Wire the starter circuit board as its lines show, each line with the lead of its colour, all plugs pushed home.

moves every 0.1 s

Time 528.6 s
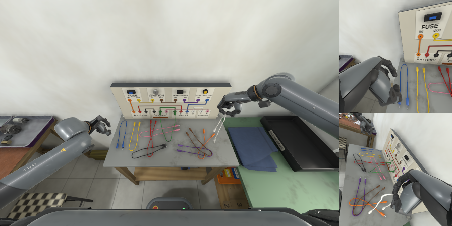C549 R568602341495599489427504568000t518538608i524551610m506544567r487541560e628558251 L418631336536593512556489418011t517473607i526435609m506456575r487460567e378577226 E500549

hold
hold
hold
hold
hold
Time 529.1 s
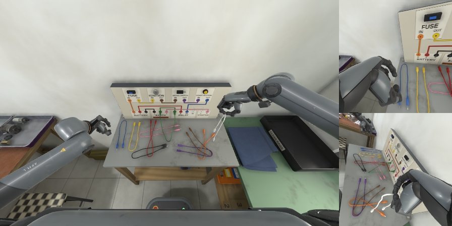C549 R568602341495599489427504568000t518538608i524551610m506544567r487541560e628558251 L418631336536593512556489418011t517473607i526435609m506456575r487460567e378577226 E500549

hold
hold
hold
hold
hold
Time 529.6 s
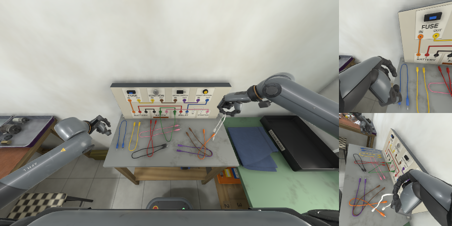C549 R568602341495599489427504568000t518538608i524551610m506544567r487541560e628558251 L418631336536593512556489418011t517473607i526435609m506456575r487460567e378577226 E500549

hold
hold
hold
hold
hold
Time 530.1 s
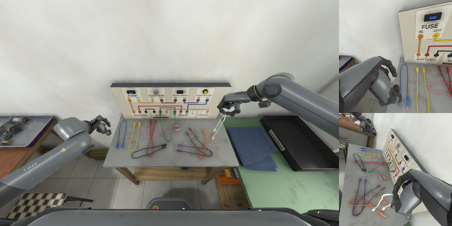C549 R568602341495599489427504568000t518538608i524551610m506544567r487541560e628558251 L418631336536593512556489418011t517473607i526435609m506456575r487460567e378577226 E500549

hold
R499501503499503501500
R499502506498507501500
R499502508497510501500
R498503510497512502500
